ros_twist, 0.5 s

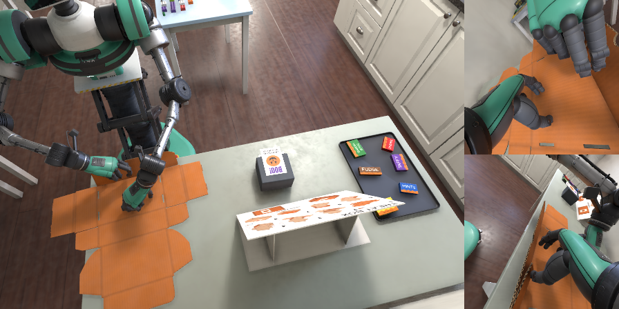R 467 -19 50, 1 1 -100, 13 99 1, 61, tips 14 9 124, 24 85 125, 6 85 125, -10 40 66, -21 39 59. L 587 46 17, 0 0 -100, -29 96 0, 57, tips 15 -11 124, 23 -83 125, 6 -84 125, -10 -40 65, -21 -39 58. Base. Camera 1030 303 927, -50 11 -86, 28 96 -4

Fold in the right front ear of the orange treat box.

right_twist: {linear: {x: 0.088, y: -0.088, z: 0.050}, angular: {x: 0.17, y: -0.03, z: -0.22}}
right_gripper: {position: 0.062}
right_thumb: {thumb_x: 0.001, thumb_y: -0.002, thumb_z: 0.002}
right_index: {index_x: 0.000, index_y: 0.000, index_z: 0.000}
right_middle: {middle_x: 0.000, middle_y: 0.000, middle_z: 0.000}
right_ring: {ring_x: 0.000, ring_y: 0.000, ring_z: 0.000}
right_little: {little_x: 0.000, little_y: 0.000, little_z: 0.000}
left_twist: {linear: {x: 0.007, y: -0.007, z: 0.035}, angular: {x: 0.00, y: 0.00, z: 0.09}}
left_gripper: {position: 0.070}
left_thumb: {thumb_x: 0.000, thumb_y: 0.019, thumb_z: 0.001}
left_index: {index_x: 0.000, index_y: -0.015, index_z: 0.002}
left_middle: {middle_x: 0.000, middle_y: -0.020, middle_z: 0.002}
left_ring: {ring_x: 0.000, ring_y: 0.000, ring_z: 0.000}
left_little: {little_x: 0.000, little_y: 0.001, little_z: 0.003}
cmd_vel: {linear: {x: 0.000, y: 0.000}, angular: {z: 0.000}}
